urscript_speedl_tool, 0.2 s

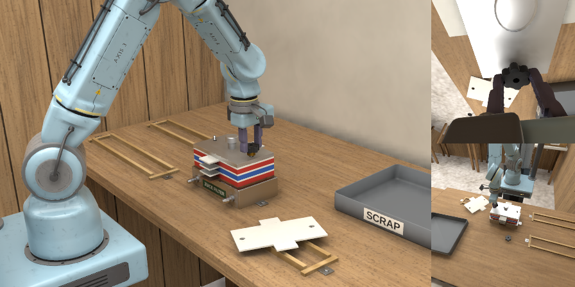R 45 492 1298, 0 100 0, 75 0 66, 35. Base. Camera 634, -2 35 94, 100 5 0

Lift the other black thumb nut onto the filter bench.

speedl(in_tool([-0.027, 0.002, 0.000, 0.00, -0.01, -1.48]), a=5)
rq_move(252)
set_base([0.000, 0.000, 0.00])
